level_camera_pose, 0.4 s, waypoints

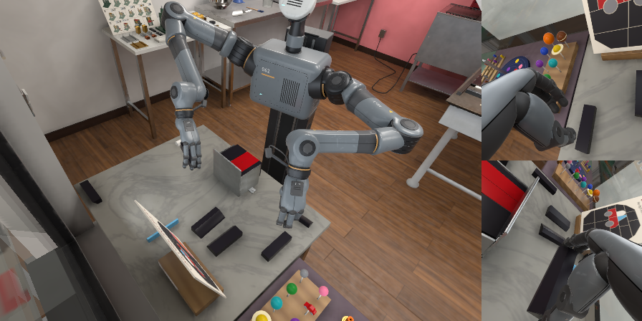R -152 694 748, -23 97 -6, 46 5 -89, 96, tips 17 -17 120, 30 116 119, 6 114 123, -18 102 121. L 164 675 483, -4 99 13, 7 -12 99, 35, tips 16 -21 124, 26 -73 124, 6 -72 125, -13 -41 67. Base. Camera 854, 4 69 72, 100 -6 0
R462674437477597494546505411096t500500500i500500500m500500500r500500500 L541669371496599513507488599035t500500500i500500500m500500500r500500500 B500500500

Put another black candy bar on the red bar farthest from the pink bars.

R469671434476597495532503405096t499521504i498474508m500484503 Lm500499500r500500499
